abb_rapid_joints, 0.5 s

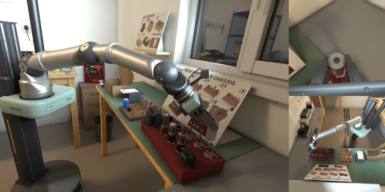R joints 0 72 -43 35 72 41 -43, 916 -143 170, 75 4 -66, 5 -100 0, 29. Torso joints 482. Base. Camera 818 -646 411, -24 91 -33, 96 28 6
MoveAbsJ [0.4,72.0,-43.2,35.2,72.3,40.6,-43.4], vmax, fine, tool0;
g_MoveTo 29.0;
Set_torso [481.7];
Set_base [0.0,0.0,0.0];

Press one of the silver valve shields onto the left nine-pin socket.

MoveAbsJ [1.9,73.8,-42.9,32.0,72.3,40.5,-42.7], vmax, fine, tool0;
g_MoveTo 0.5;
